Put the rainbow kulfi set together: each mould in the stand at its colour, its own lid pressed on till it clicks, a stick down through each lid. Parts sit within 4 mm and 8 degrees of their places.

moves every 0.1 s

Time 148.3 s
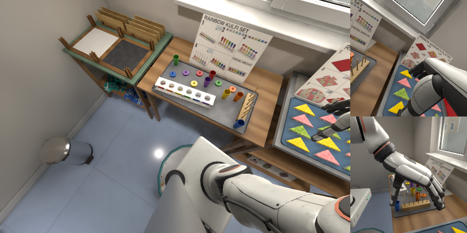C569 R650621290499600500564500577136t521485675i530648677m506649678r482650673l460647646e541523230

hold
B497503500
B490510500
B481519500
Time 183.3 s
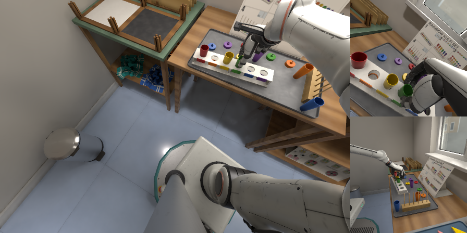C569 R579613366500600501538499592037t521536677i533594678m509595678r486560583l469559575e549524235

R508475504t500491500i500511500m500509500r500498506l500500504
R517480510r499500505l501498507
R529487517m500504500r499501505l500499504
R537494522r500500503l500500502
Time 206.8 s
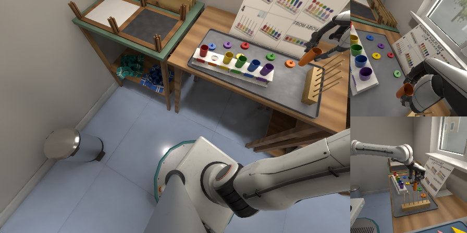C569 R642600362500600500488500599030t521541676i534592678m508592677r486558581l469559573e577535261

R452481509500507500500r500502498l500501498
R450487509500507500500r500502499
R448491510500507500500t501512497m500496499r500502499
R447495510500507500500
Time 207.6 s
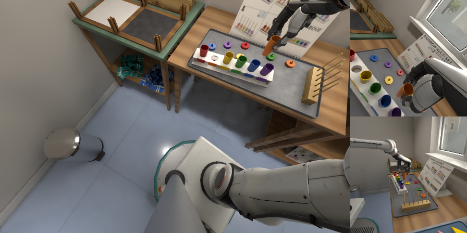C569 R602592368500600500509500600030t521541676i534592678m509592677r486561579l469560572e555525244

R446499510500508500500t501510498i499494498
R448499509501508501500t501509498m500497499
R447499509501507501500t501508498i499495498
R447499510501507501500t501507498i499495499m500498499
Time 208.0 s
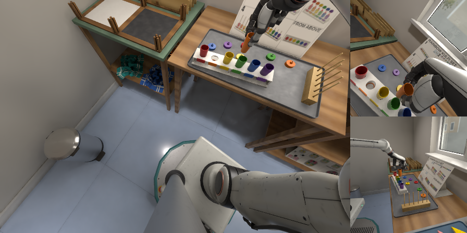C569 R576592373501600500523500597030t521540676i534592678m509592677r486561579l469560572e550524239

R449499510500507501500
R452499509500506501500t501508498
R456501508500506501500t501510498i499494498m500497499
R466511505500505501500i499493498m500496499
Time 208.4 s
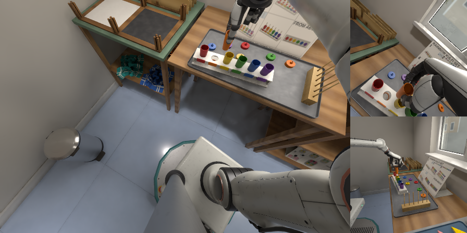C569 R556593377500600500533500594030t521541676i534592678m509592677r486561579l469560572e549524241

R475521504500504501500t501512497m500495499
R486528502500504501500i499493498
R494527500501503501500
R498517499501502501500
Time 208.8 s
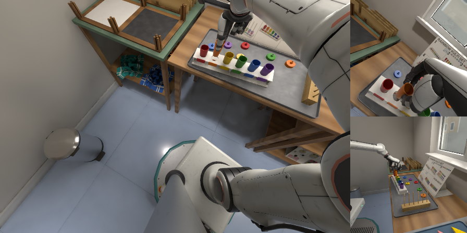C569 R550603378500600500537500593030t521541676i534592678m509592678r486561579l469560572e548524243

Rt501509498m500497499
R501499499500500500500t501511498m500496499
Rt500507498i499495499m500498499
R501500499
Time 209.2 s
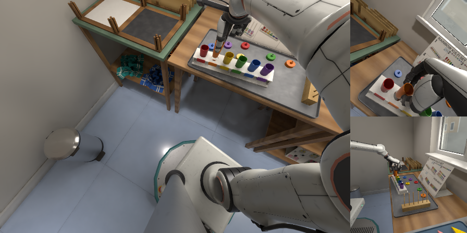C569 R550605378500600500538500592030t521540676i534592678m509592678r486561579l469560572e548524244

R501504499501500499500
R502509498502500499500t501507499
R501514498t501509498m500497499
R501518498i499494498
